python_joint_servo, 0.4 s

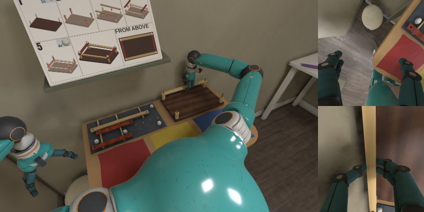R joints 81 93 -51 93 -91 80 31, 552 -461 74, 20 -6 -98, -97 14 -20, 17, tips 0 -17 146, 12 17 147, -12 17 146. L joints 104 114 -55 134 -61 94 -20, 332 330 184, 0 -1 -100, 34 -94 1, 126, tips 0 75 145, 12 -74 147, -12 -74 147. Torso joints 379. Base. Camera -74 147 719, 61 -38 -69, -55 -84 -3
right.servo_j([1.409, 1.623, -0.898, 1.616, -1.588, 1.389, 0.544])
right.gripper.move(0.017)
right.move_thumb(0.000, -0.017, 0.146)
right.move_index(0.012, 0.017, 0.147)
right.move_middle(-0.012, 0.017, 0.146)
left.servo_j([1.822, 1.992, -0.952, 2.343, -1.072, 1.639, -0.354])
left.gripper.move(0.126)
left.move_thumb(0.000, 0.075, 0.145)
left.move_index(0.012, -0.074, 0.147)
left.move_middle(-0.012, -0.074, 0.147)
torso.move(0.379)
base.move(0.000, 0.000, 0.000)

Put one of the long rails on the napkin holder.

right.servo_j([1.378, 1.660, -0.891, 1.669, -1.600, 1.320, 0.565])
right.gripper.move(0.025)
right.move_thumb(0.000, -0.022, 0.146)
right.move_index(0.012, 0.022, 0.147)
right.move_middle(-0.012, 0.021, 0.146)
